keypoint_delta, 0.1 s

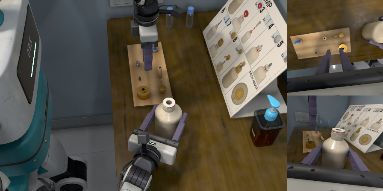R 61 855 648, 36 17 92, 93 1 -37, 79. L -3 802 812, 0 100 0, 11 0 -99, 30. Base. Camera 926, -1 76 64, 100 2 0

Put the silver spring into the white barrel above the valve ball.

R500499500506502498494502503 L485523544499500502499500502 B500500500
